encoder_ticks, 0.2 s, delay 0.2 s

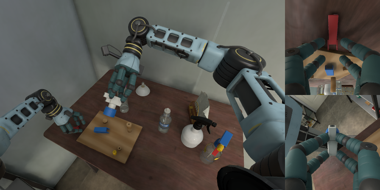R joints 86 38 -80 82 -38 95 -127, 417 -68 332, -58 59 -56, 77 18 -61, 6, tips 19 -11 130, 19 11 130, -19 13 130, -19 -13 130. L joints 72 11 -98 27 -64 75 -18, 573 129 28, -18 -36 -92, 89 -45 0, 25, tips 19 21 131, 19 -21 131, -19 -21 131, -19 21 131. Torso joints 707. Base. Head -23 47. Camera 129 -32 639, 63 -26 -73, -39 -92 0
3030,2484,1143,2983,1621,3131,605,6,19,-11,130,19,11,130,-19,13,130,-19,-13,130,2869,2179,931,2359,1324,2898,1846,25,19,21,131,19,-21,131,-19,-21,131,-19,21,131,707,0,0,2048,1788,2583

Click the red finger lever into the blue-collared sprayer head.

3030,2484,1143,2983,1621,3131,605,0,17,12,117,21,-28,99,-17,-31,90,-17,31,91,2869,2177,931,2356,1324,2899,1845,25,19,20,131,19,-21,131,-19,-21,131,-19,22,131,707,0,0,2048,1788,2583
